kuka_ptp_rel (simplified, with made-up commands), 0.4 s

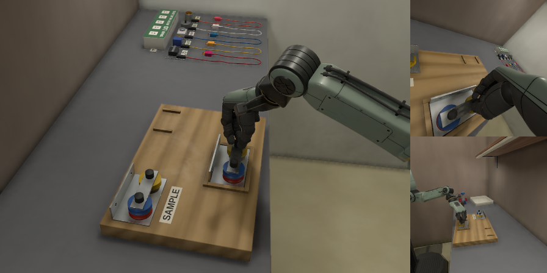R joints 27 0 104 -19 -74 32, 491 -267 94, -1 1 -100, 51 -86 -2, 7, tips 20 42 149, 31 67 150, 8 69 150, -13 52 68. Torso joints 791. Base. Camera 543 410 633, 3 -78 -62, -100 -6 3

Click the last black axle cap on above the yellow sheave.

PTP_REL {A1 -0.06, A2 -0.01, A3 -0.52, A4 -0.10, A5 0.47, A6 0.24}
GRIP(10.3)
SET_thumb({thumb_x -1.1, thumb_y -14.2, thumb_z 3.4})
SET_index({index_x 1.0, index_y 7.2, index_z 2.0})
SET_middle({middle_x 0.2, middle_y 8.4, middle_z 3.1})
